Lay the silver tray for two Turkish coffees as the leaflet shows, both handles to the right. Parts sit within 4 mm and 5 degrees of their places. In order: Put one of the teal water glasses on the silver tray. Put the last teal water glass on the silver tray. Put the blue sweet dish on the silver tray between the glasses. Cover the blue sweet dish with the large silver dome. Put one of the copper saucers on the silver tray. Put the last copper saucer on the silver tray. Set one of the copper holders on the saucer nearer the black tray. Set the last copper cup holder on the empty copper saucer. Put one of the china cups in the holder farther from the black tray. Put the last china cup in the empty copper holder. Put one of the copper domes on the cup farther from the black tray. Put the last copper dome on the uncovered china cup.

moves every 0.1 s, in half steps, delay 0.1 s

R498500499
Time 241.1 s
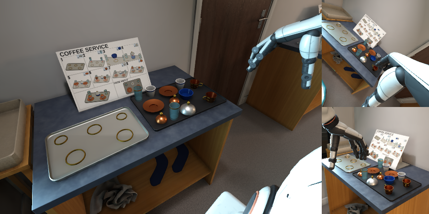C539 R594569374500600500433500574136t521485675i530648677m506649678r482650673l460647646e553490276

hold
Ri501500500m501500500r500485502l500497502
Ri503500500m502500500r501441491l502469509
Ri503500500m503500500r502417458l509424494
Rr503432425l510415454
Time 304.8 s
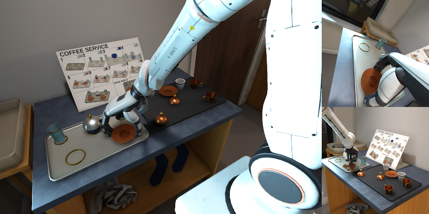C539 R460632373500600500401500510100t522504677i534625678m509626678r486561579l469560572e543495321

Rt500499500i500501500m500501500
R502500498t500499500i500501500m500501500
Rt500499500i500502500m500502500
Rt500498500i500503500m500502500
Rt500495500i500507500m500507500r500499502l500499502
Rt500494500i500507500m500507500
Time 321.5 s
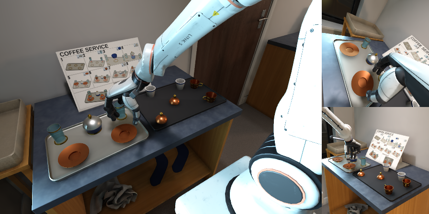C539 R468617382499600500409499541070t521520677i534612678m509612678r486557594l470555584e554491310

R587498569501522496500m500501500
R584498571503522496500
R584498573502522498500
R582498574500524498500
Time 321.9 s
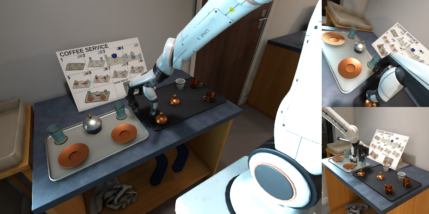C539 R485617397499600500417499555070t521520677i534612678m509612678r485557594l470555584e557491311

R582498574501524496500
R580500574503522496500
R579500576502522498500
R577498577500522498500
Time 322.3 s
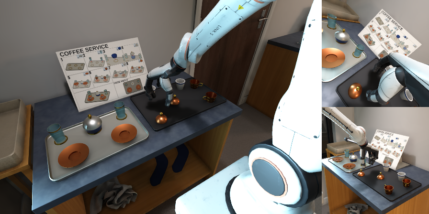C539 R500617411499600500426500567070t521520677i534612678m509612678r485557594l470555584e558492315

R577496577500522498500
R573498577502522498500
R575498579502524498500
R573498579502524498500
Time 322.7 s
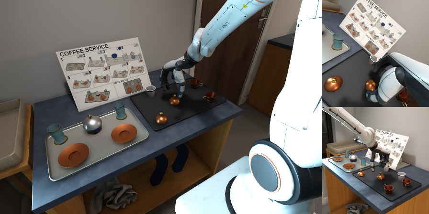C539 R518616430499600499440500580070t521520677i534612678m509612678r485557594l470555584e560494324

R572496581502522498500
R570496582503522496500
R570496582503522496500
R566498582502522498500
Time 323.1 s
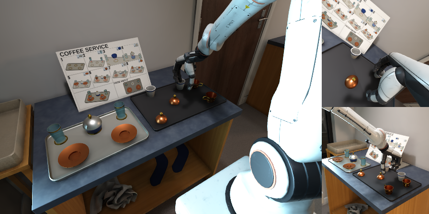C539 R534616448500600499454501589070t521520677i534612678m509612678r485557594l470555584e562498335

R563500579502520498500
R554504569502514498500
R542506557504510499500
R531508540
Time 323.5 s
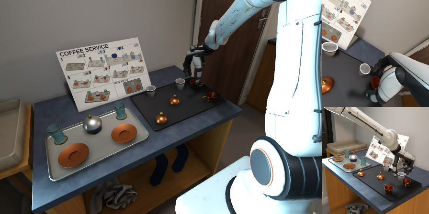C539 R546617464500600499465501594070t521520677i534612678m509612678r485557594l470555584e564503345

R518508524502502498500
R508506510
hold
hold
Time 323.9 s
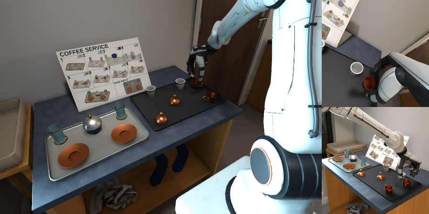C539 R550618469500600499467501594070t521520677i534612678m509612678r485557594l470555584e565505348

hold
hold
hold
R498498498
hold
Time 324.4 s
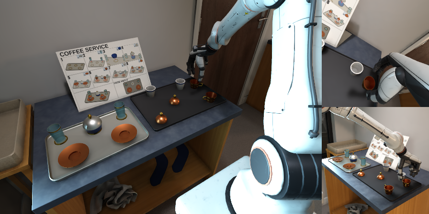C539 R550618469500600500467500594070t521520677i534612678m509612678r485557594l470555584e565505348

hold
R500498498
hold
R500500498
R500510498
R500524498
